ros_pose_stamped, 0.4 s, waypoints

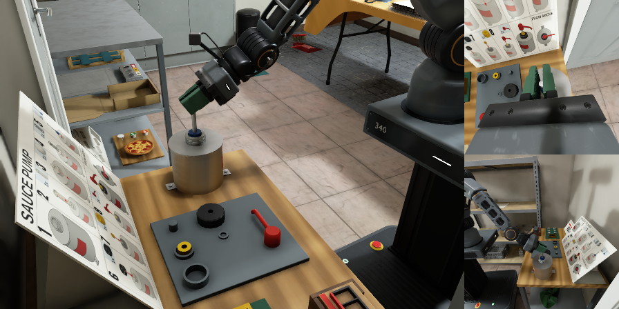R 611 -208 206, 84 -14 -53, -16 -99 0, 9. Camera 911 534 577, -40 -74 -54, -87 49 -2
pose: {position: {x: 0.6111, y: -0.2083, z: 0.2055}, orientation: {x: 0.872, y: -0.071, z: 0.482, w: 0.041}}
gripper: {position: 0.0088}

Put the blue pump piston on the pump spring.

pose: {position: {x: 0.6109, y: -0.2077, z: 0.1822}, orientation: {x: 0.872, y: -0.071, z: 0.482, w: 0.040}}
gripper: {position: 0.0338}
